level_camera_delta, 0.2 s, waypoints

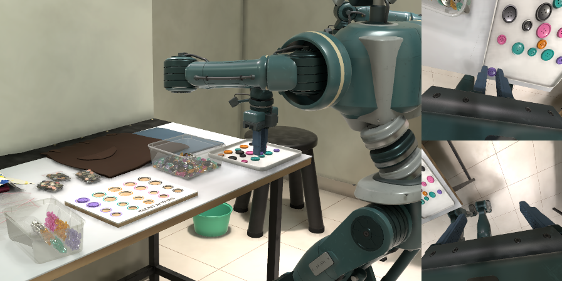R 420 381 1998, 0 100 0, 78 0 62, 110. L 146 545 1732, 0 100 1, 63 0 78, 19. Base. Camera 602, 0 29 96, 100 -1 0

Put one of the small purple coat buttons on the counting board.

R500500500 L464498456499496500496 B500500500
